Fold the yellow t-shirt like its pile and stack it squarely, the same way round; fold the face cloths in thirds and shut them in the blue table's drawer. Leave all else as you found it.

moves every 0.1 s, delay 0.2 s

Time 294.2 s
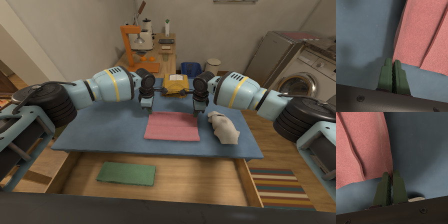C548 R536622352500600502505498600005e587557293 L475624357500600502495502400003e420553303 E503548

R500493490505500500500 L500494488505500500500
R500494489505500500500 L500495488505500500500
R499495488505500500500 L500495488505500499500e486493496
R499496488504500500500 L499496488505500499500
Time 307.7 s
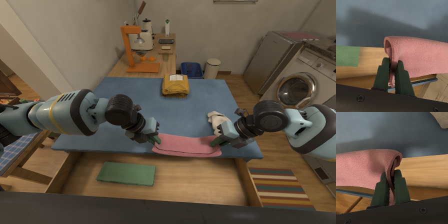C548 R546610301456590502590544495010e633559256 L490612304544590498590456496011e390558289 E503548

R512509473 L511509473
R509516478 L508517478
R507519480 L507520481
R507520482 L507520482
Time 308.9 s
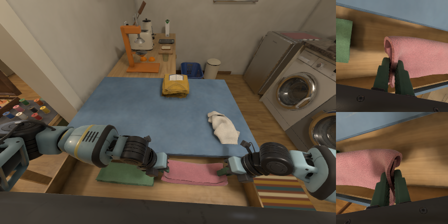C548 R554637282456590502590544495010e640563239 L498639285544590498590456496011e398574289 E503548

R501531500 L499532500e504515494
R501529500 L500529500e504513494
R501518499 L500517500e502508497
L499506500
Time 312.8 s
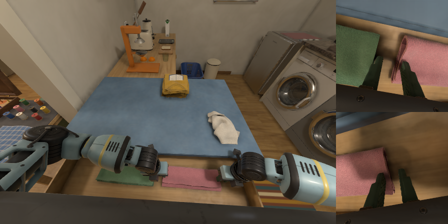C548 R563659282484599501599516495024e634573245 L490660285516599499599484495032e408581290 E503548

R501468501500500496500 L498468500501500504500
R500467500500500496500 L498467499500500505500e504481511
R501464500500500496500e503485505 L498464499500500504500e504478511
R501461500499500497500 L498461500500500503500e501478509
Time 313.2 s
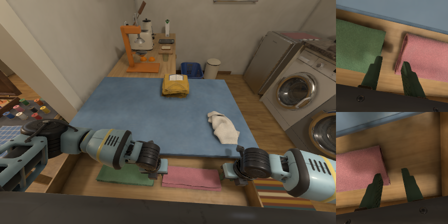C548 R566649281492600501600508495034e635570246 L488651285508600500600492495034e409577293 E503548

R501459500499500498500 L497459500500500503500e500477508
R500459500499500498500 L497459499
R501459500500500498500 L498459500500500502500
R501463500500500498500 L498463500500500503500
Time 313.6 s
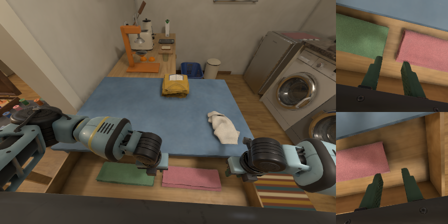C548 R566632281497600500600503495034e637563247 L487633285503600500600497495034e410567297 E503548

R500477500 L499477500
R500493500499500499500
L500500500
hold
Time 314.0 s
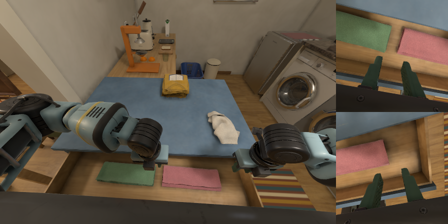C548 R566617281500600501600500495034e637558249 L487618286500600501600500495034e410559299 E503548

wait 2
B500499500
B500494500
R500500500 B500488500
B500482500
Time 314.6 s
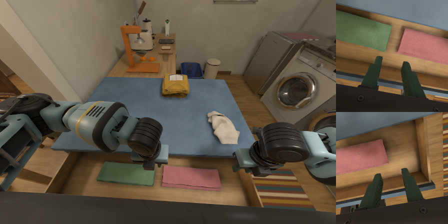C548 R567617281500600500600500495034e637558249 L487618285500600500600500495034e411559299 E503548

B500476500
B500472499
B500469499
B500467500
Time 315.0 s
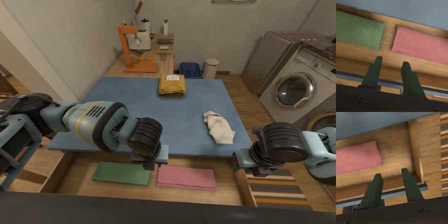C548 R567617281500600500600500495034e637558249 L487618285500600500600500495034e411559299 E503548

B500466500
B500466499
B500467499
B500470500
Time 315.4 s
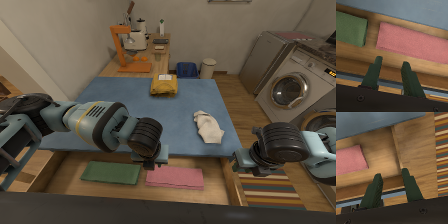C548 R566617281500600500600500495034e637558249 L487618285500600500600500495034e410559299 E503548

B500474500
B500479500
B500484500
B500490500
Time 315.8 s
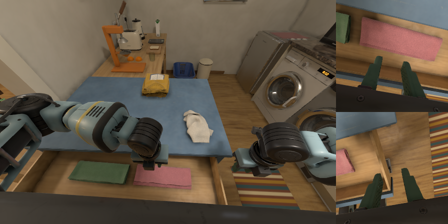C548 R566617281500600500600500495034e637558249 L486618285500600500600500495034e410559299 E503548

hold
hold
hold
R495493509500501501500 L503492516501507499500
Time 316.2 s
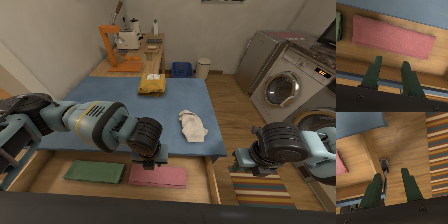C548 R566617281500600500600500495034e636558249 L486618285500600500600500495034e410559299 E503548

R492487519500503502500 L507485532501514499500
R490485523500504502500 L508482539501517498500
R489485523501503501500 L507483538501517498500
R489484523501503501500 L507482538502517498500
